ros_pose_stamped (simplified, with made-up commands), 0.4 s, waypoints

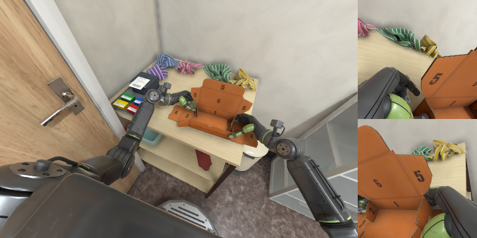R 520 -68 836, 2 87 -50, 100 -3 -1, 96, tips 15 -20 118, 21 107 122, 4 105 126, -12 111 119, -28 107 100. L 579 114 835, -3 -88 -48, -100 4 -1, 20, tips 13 -23 124, 15 -73 125, 6 -44 73, -10 -40 65, -21 -39 59. Base. Camera 93 26 1335, 59 22 -78, 35 -94 0
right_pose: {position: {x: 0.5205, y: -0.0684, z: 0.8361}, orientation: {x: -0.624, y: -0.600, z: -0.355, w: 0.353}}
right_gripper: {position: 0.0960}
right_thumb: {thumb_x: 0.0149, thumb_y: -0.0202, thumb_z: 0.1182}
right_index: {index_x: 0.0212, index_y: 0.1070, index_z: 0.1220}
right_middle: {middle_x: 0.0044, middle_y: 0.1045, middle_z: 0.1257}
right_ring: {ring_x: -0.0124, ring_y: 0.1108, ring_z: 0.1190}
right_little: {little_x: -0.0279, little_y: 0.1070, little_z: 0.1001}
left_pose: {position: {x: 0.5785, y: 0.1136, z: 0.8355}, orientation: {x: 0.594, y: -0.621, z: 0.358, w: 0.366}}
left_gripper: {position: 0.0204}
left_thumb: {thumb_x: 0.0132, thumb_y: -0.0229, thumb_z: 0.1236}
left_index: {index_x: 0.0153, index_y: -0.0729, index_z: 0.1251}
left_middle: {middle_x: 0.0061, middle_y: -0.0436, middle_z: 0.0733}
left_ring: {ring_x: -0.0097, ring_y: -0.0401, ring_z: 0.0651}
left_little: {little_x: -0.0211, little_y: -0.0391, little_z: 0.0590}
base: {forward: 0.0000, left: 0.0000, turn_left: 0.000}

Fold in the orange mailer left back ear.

right_pose: {position: {x: 0.5208, y: -0.0662, z: 0.8353}, orientation: {x: -0.623, y: -0.601, z: -0.359, w: 0.350}}
right_thumb: {thumb_x: 0.0112, thumb_y: -0.0149, thumb_z: 0.1196}
right_index: {index_x: 0.0214, index_y: 0.1050, index_z: 0.1227}
right_middle: {middle_x: 0.0049, middle_y: 0.0931, middle_z: 0.1265}
right_ring: {ring_x: -0.0125, ring_y: 0.1108, ring_z: 0.1189}
right_little: {little_x: -0.0280, little_y: 0.1068, little_z: 0.1002}
left_pose: {position: {x: 0.5785, y: 0.0954, z: 0.8355}, orientation: {x: 0.594, y: -0.620, z: 0.359, w: 0.366}}
left_gripper: {position: 0.0092}
left_thumb: {thumb_x: 0.0147, thumb_y: -0.0237, thumb_z: 0.1243}
left_index: {index_x: 0.0149, index_y: -0.0695, index_z: 0.1250}
left_middle: {middle_x: 0.0062, middle_y: -0.0436, middle_z: 0.0743}
left_ring: {ring_x: -0.0097, ring_y: -0.0401, ring_z: 0.0659}
left_little: {little_x: -0.0210, little_y: -0.0391, little_z: 0.0592}
base: {forward: 0.0000, left: -0.0001, turn_left: 0.000}
